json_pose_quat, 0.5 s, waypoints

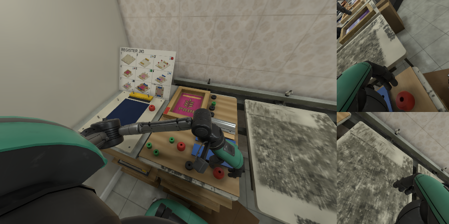R 448 -328 956, 1 -2 -100, 100 -1 1, 96, tips 15 -12 123, 21 106 124, 4 106 125, -13 107 122, -28 104 102. L 322 -8 856, -1 0 -100, -14 99 0, 44, tips 15 -17 124, 23 -76 125, 6 -76 125, -10 -40 66, -21 -39 60. Base. Head 30 38. Camera 120 71 1286, 60 38 -71, 49 -87 -5
{"right": {"position": [0.448, -0.328, 0.956], "rotation": [0.010, 0.710, 0.704, -0.001], "gripper": 0.096, "thumb": [0.015, -0.012, 0.123], "index": [0.021, 0.106, 0.124], "middle": [0.004, 0.106, 0.125], "ring": [-0.013, 0.107, 0.122], "little": [-0.028, 0.104, 0.102]}, "left": {"position": [0.322, -0.008, 0.856], "rotation": [0.004, 0.068, -0.998, 0.000], "gripper": 0.044, "thumb": [0.015, -0.017, 0.124], "index": [0.023, -0.076, 0.125], "middle": [0.006, -0.076, 0.125], "ring": [-0.010, -0.040, 0.066], "little": [-0.021, -0.039, 0.060]}, "base": [0.000, 0.000, 0.000], "head": [0.522, 0.663]}

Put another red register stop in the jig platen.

{"left": {"position": [0.321, -0.008, 0.826], "rotation": [0.003, 0.072, -0.997, -0.001], "ring": [-0.010, -0.040, 0.065]}}
